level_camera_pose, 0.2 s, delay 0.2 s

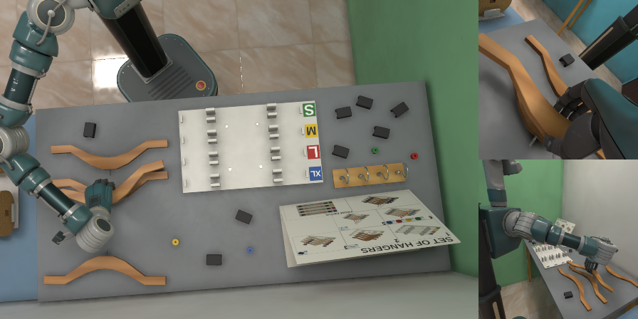R -422 1264 47, -3 100 0, -29 -1 96, 35, tips 15 23 124, 21 73 125, 4 72 125, -12 73 122, -28 69 109. Base. Camera 2119, 0 99 13, 100 1 0
R394816262497600500471499596035t500500500i500500500m500500500r500500500l500500500 B500500500

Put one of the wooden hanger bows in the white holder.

R394816262497600500471499596020t502539484i500475492m500488496r500492498 B409473573
